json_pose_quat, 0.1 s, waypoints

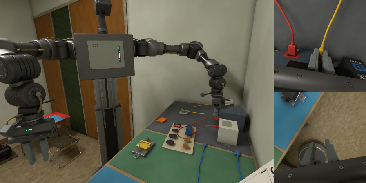R 551 -311 986, 8 0 -100, -5 -100 0, 27. L 400 643 901, 5 4 -100, -61 79 0, 11. Base. Camera 1020 -136 1284, -91 33 -23, 35 94 -4
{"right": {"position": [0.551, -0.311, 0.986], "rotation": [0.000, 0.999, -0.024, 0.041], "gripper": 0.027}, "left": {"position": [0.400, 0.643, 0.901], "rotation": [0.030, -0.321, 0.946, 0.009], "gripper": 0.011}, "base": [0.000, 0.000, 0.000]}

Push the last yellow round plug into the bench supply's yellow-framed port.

{"right": {"position": [0.552, -0.311, 0.986], "rotation": [0.002, 0.999, -0.029, 0.036]}, "left": {"position": [0.410, 0.651, 0.900], "rotation": [0.034, -0.319, 0.947, 0.012], "gripper": 0.000}, "base": [0.000, 0.000, -0.001]}
